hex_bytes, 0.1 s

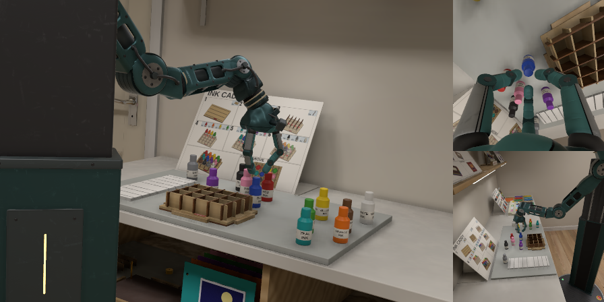R 96 288 1441, 0 100 0, -100 0 2, 27, tips 0 -22 152, 19 11 152, -19 11 152. Base. Camera 405, 1 17 98, 100 -7 0

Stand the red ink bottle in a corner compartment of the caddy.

7647977F78087F7737D19800800800800800800800800800800800800
